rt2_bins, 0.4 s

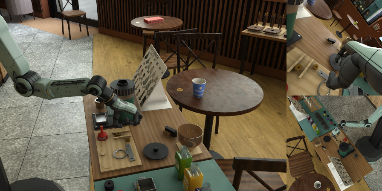R 634 -257 916, 0 -12 -99, 100 -1 0, 28, tips 22 24 130, 22 88 130, 8 52 90, -14 48 80. Base. Camera 446 -1311 1680, 21 85 -49, 97 -25 -1

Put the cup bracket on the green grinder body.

0 123 87 81 128 128 130 207 128 127 127 128 126 127 128 128 128 128 128 128 128 128 128
